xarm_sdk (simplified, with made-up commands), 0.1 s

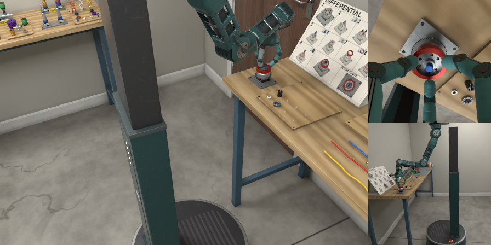R 454 223 78, 0 0 -100, 19 -98 0, 38, tips 0 -27 153, 24 14 153, -23 13 152. Base. Camera -255 -895 830, 23 75 -63, 94 -35 -6
arm.set_servo_cartesian([453.7, 223.1, 78.2, 179.8, 0.3, 10.9])
arm.set_gripper_position(219)
arm.move_thumb(0.0, -27.3, 153.1)
arm.move_index(24.2, 14.0, 152.8)
arm.move_middle(-23.2, 13.4, 152.2)
base.move(0.0, 0.0, 0.0)

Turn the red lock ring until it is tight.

arm.set_servo_cartesian([454.1, 224.0, 71.1, 179.8, 0.3, 12.4])
arm.move_thumb(0.0, -27.3, 152.1)
arm.move_index(24.4, 13.5, 152.9)
arm.move_middle(-23.7, 13.9, 152.4)
base.move(-0.1, 0.0, 0.0)
